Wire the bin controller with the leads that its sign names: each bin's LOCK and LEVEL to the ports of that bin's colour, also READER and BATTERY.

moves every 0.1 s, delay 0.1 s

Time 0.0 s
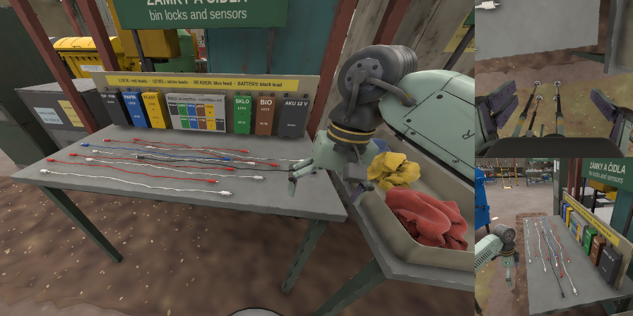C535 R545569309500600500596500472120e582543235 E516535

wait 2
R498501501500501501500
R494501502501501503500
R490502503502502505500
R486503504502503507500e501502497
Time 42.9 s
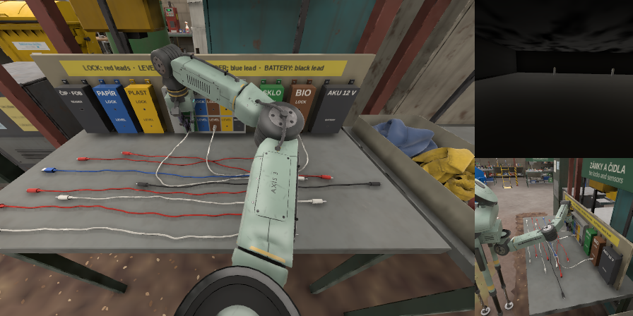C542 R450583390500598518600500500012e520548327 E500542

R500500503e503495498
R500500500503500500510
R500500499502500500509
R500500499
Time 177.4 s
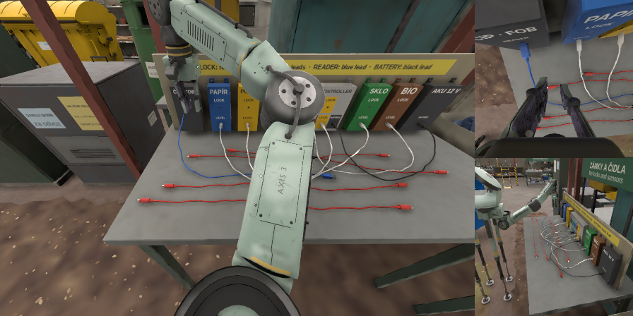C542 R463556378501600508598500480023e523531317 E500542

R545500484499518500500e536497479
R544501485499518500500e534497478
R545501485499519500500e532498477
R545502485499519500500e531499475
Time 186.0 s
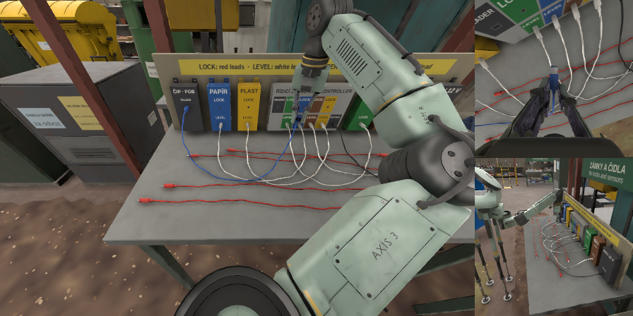C542 R549561368502600505591500459014e568541286 E500542

R487501520501481500500e489501517
R487501520500481500500e487499517
R488502520500483500500
R489504521501484499500
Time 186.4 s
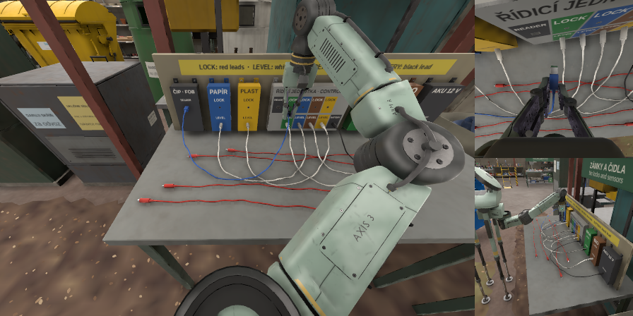C542 R543562378500600506599501487014e562542295 E500542

R493506520501489499500
R496507519500494500500
R498506515
R499503510501499500500
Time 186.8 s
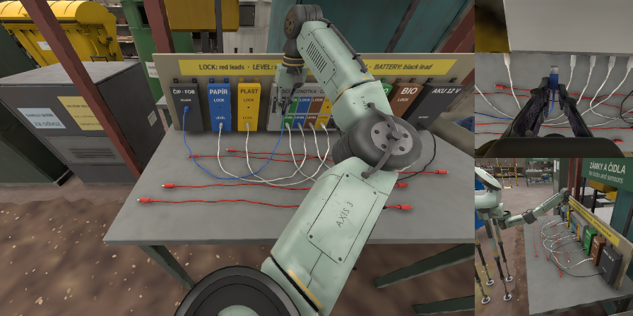C542 R540565386500600506600500501014e556544303 E500542

R500500505
R501500502
R500500501
hold
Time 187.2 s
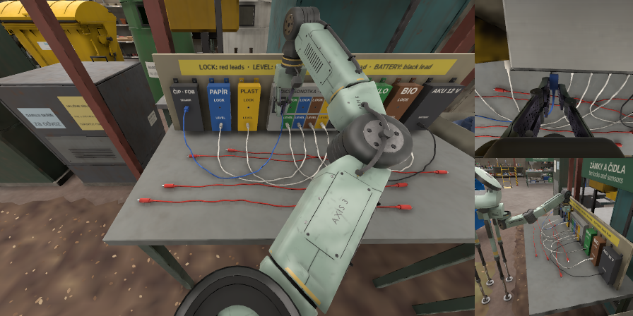C542 R540565388500600507600500502014e555544305 E500542

hold
hold
R500500502
R500499504
R500499506
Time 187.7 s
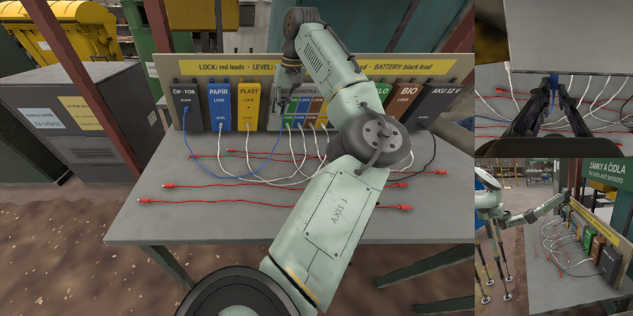C542 R540565389500600507600500502014e555544305 E500542

R500500506
R500501506
R500501506501500500500
R499501508
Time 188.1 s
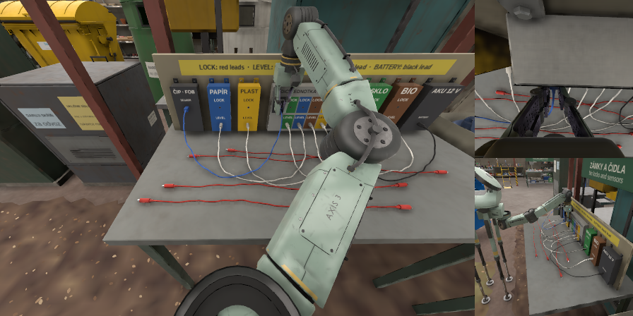C542 R540565391500600507600500502014e552544307 E500542

R499501509501500500500
R499501510
R500501509502500500500
R500501508
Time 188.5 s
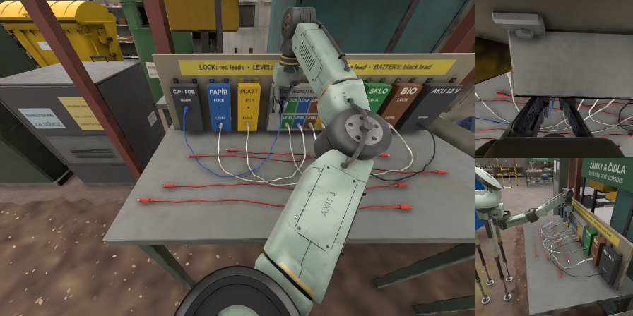C542 R540565393500600506600500502014e550544309 E500542

hold
hold
R500500503502500500500
R500500500501500500510
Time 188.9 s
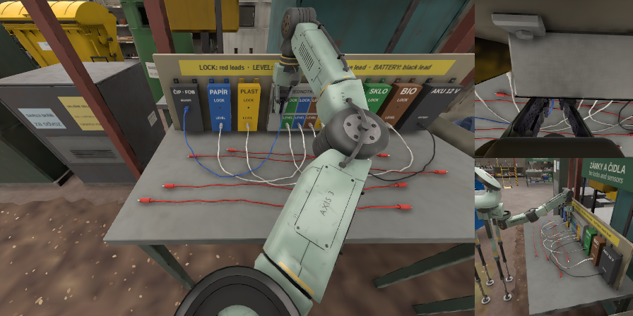C542 R540565394500600506600500502014e549544310 E500542

R501500499501500500509
hold
R500500499500500500500
hold
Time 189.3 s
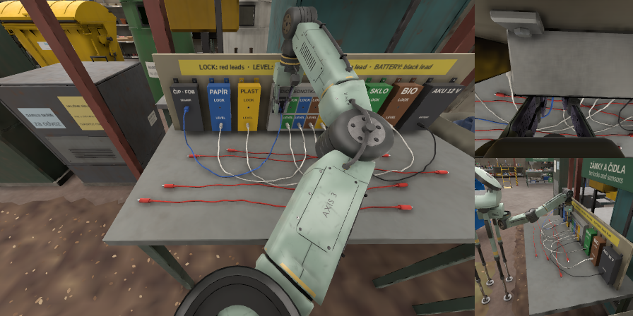C542 R540565393500600507600500502023e550544309 E500542

R500497499e499495498
R500494496
R500489489
R500486481
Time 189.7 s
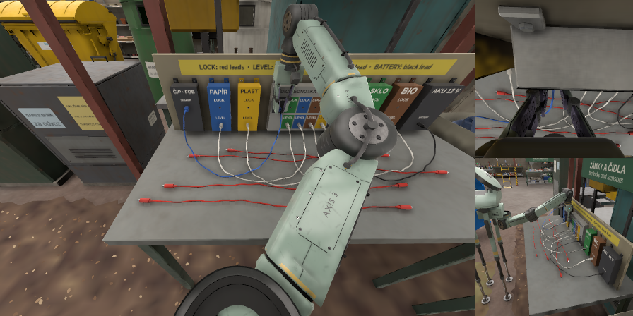C542 R540563391500600506600500502023e550543308 E500542

R501485473
R501486469
R500490473e515495480
R500494482
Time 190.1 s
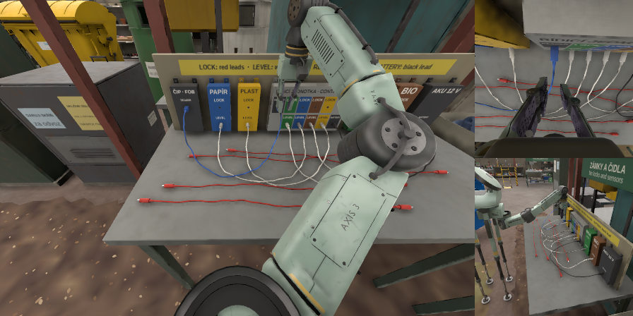C542 R540557380500600507600500502023e557541300 E500542

R500497492
hold
hold
hold
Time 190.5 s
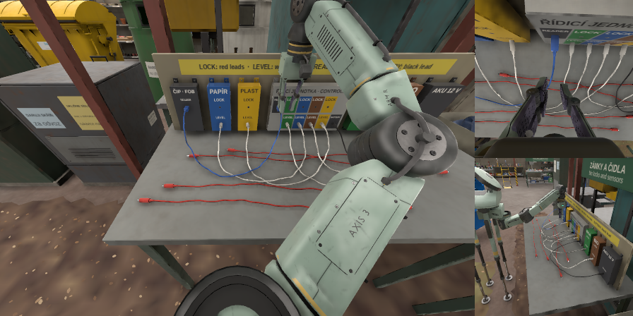C542 R540555377500600506600500502023e559539297 E500542

B500499500
B500496500
B500492500
B501488500
B501484500
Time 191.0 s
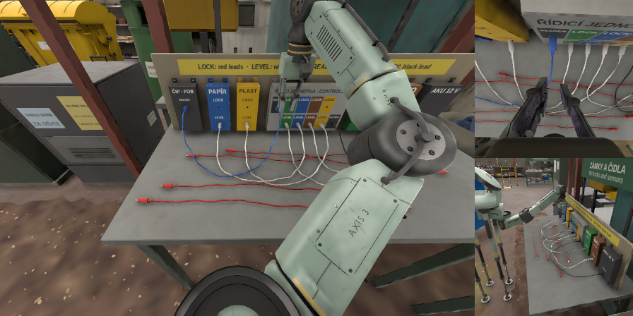C542 R540556377500600506600500502023e559539297 E500542

B502479500
B502476500
B502472500
B502470500
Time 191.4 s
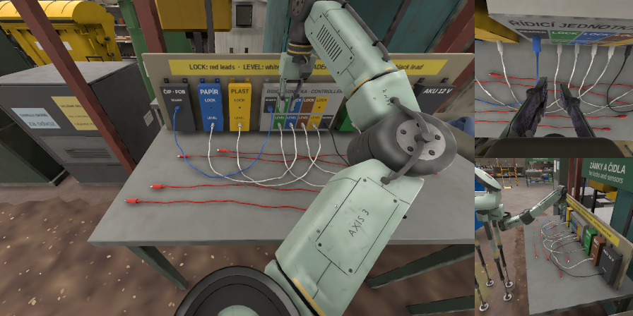C542 R540555377500600506600500502023e559539297 E500542

B502467500
B502465500
B502463500
B503460500
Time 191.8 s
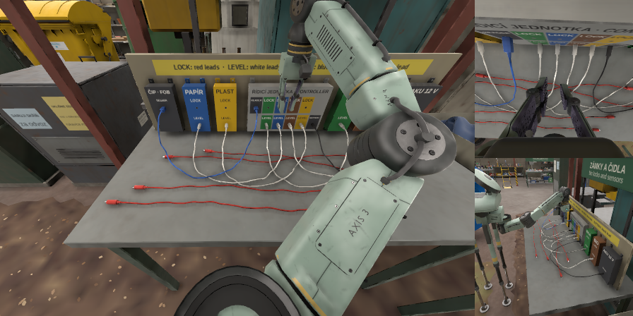C542 R540556377500600506600500502023e559539297 E500542

B503458500
B503457500
B503456500
B503457500
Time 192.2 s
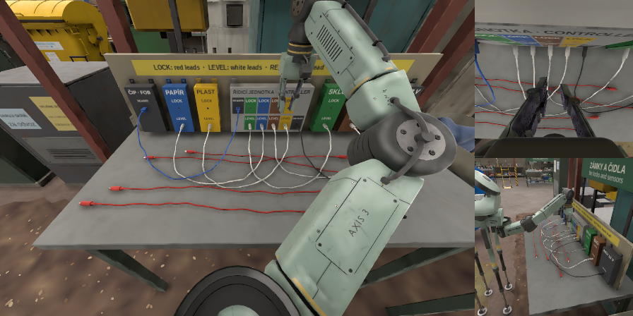C542 R540556377500600506600500502023e559539297 E500542

B503457500
B503457500
B503457500
B502459500
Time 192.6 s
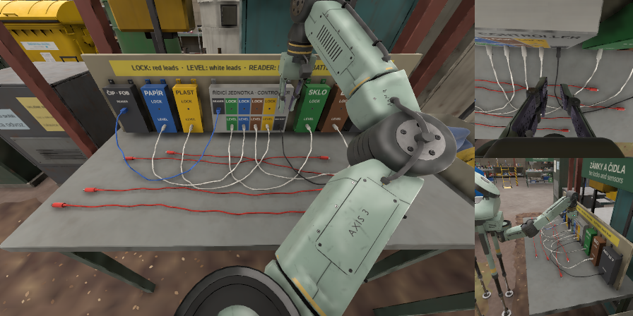C542 R540556377500600506600500502023e559539297 E500542

B502462500
B503463500
B503465500
B502469500
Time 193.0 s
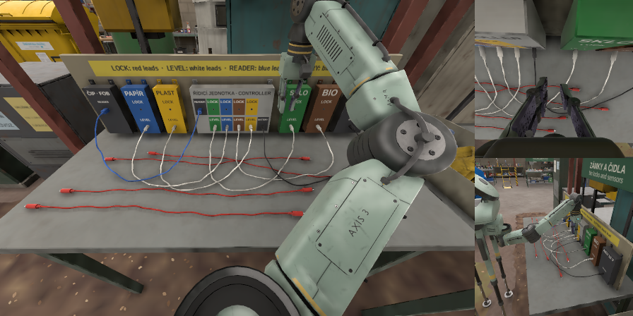C542 R540555377500600506600500502023e559539297 E500542

B501472500
B501475500
B502479500
B502483500
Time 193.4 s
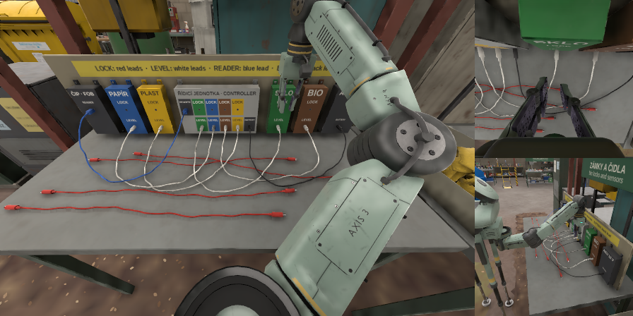C542 R540556377500600506600500502023e559539297 E500542

B501486500
B500490500
B500495500
hold
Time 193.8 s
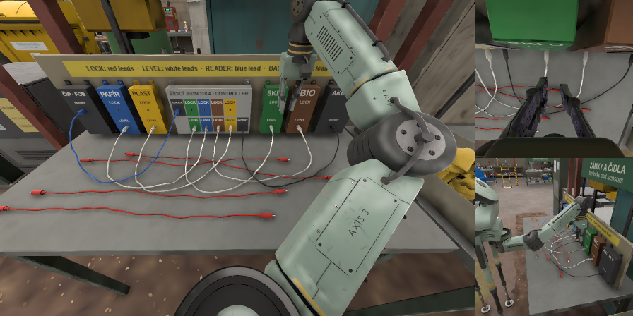C542 R540556377500600506600500502023e559539297 E500542

hold
R492500499500498500500
R482500499500495500500
R468500498500492500500
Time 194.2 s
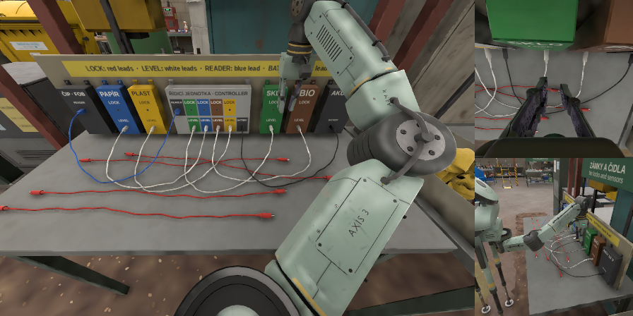C542 R539556377500600506600500503023e559540297 E500542

R456501497500489500500e491499509
R448501496500486500500e488498511
R447500496500486500500e485498514
R446500496500486500500e483498516
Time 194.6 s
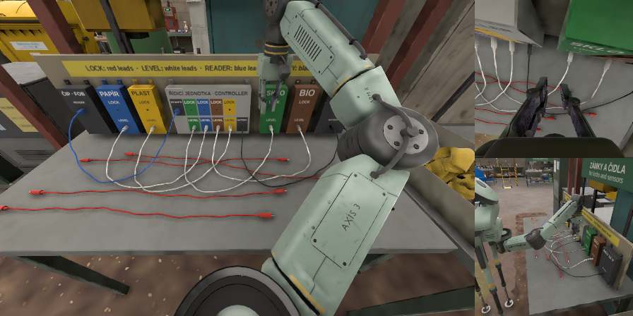C542 R521556376499600506598500519023e555539301 E500542

R446500496500486500497e481498516
R446500496500485501500e478499517
R446500496500485501500e476499517
R446500496500486501500e473498518
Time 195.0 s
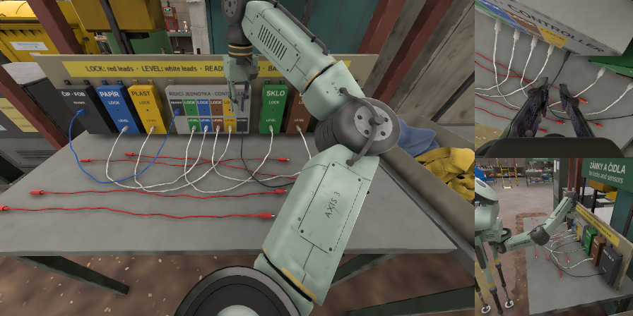C542 R497556374498600506592500540020e547538308 E500542

R445501496500486500500e471498518
R445501496500486500500e468499517
R446500497500486501500e466499516
R446500496500485501500e464499515
